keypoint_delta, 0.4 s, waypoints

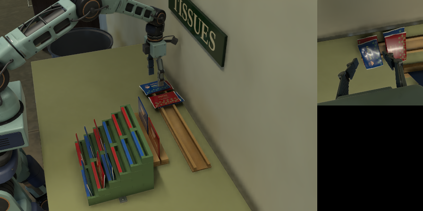R -18 890 1357, 0 100 0, 41 -1 -91, 89. Base. Camera 971, 0 61 79, 100 1 0

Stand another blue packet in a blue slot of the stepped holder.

R496525495498500500502500502 B500500500
